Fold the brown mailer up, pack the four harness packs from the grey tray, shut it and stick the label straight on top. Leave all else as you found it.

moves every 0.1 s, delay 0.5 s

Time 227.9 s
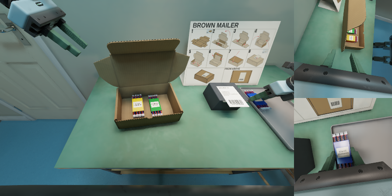C550 R631594330495595530599502510047e644544237 L448536334559581500501500400046e379527277 E500550

R451485498
R448490499
R447491498
R448492498
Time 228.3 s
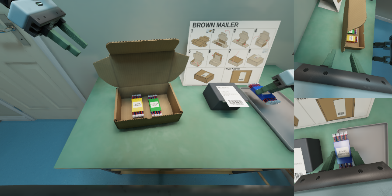C550 R627580329497595530599500510047e644541238 L448536334559581500501500400046e379527276 E500550

R447493498499499500500e489495526
R447495497
R447495496500499500500
R447498495
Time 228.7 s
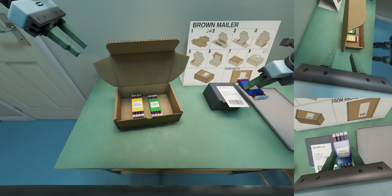C550 R605573329497595530599500511047e642540245 L448536334559581500501500400046e379527276 E500550

R447500494
R448501493e476496531
R448501493e473493531
R448500493500499500500
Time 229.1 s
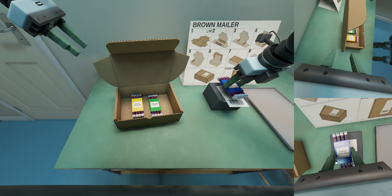C550 R582570327497596529599500511047e636538256 L448536334559581500501500400046e379527276 E500550

R447501493
R447501493
R448501493
R448501493e459494525
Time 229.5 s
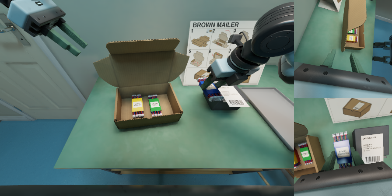C550 R556570324497596529599500512047e624536274 L448536334559581500501500400046e379527276 E500550

R448502493500499500500
R452508494
R459513495
R476510497
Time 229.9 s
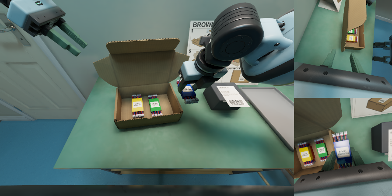C550 R532570321497596529599500513047e607535287 L448536334559581500501500400046e379527276 E500550

R492503499
hold
hold
hold
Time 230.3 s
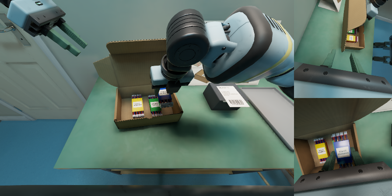C550 R514573319497596529599499513047e593534295 L448536334559581500501500400046e379527276 E500550

hold
R500515504
R499529507
R499528506e502513500
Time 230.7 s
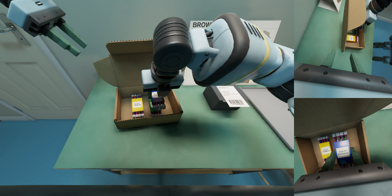C550 R509574318496596529599500513047e587535297 L448536334559581500501500400046e379527276 E500550

R500520504e503508499
R500517502
R500516501
R500510501
R500502501
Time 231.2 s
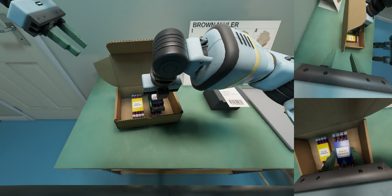C550 R509582320496596529599500513047e587540297 L448536334559581500501500400046e379527276 E500550

hold
hold
hold
hold
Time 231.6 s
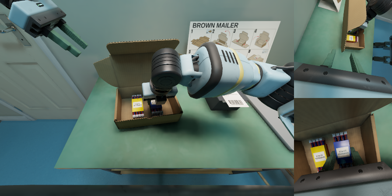C550 R509590321496596529599500514047e588544297 L448536334559581500501500400046e379527276 E500550

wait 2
R501499499500500500510
R501499499500500500513
R500499500
R500496500
R500480496
R501466493
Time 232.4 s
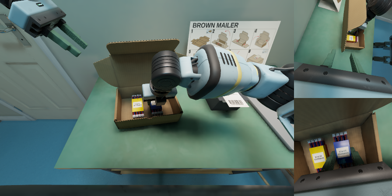C550 R509590321496596529599500514047e588544297 L448536334559581500501500400046e379527276 E500550

R501475494
R500492498
hold
hold
